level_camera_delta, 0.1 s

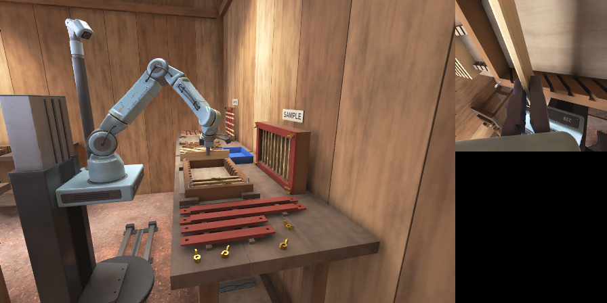R -96 248 1020, -10 89 44, 19 45 -87, 6. Base. Camera 391, 0 23 97, 100 0 0

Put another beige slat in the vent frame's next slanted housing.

R516502448509500502494 B500500500
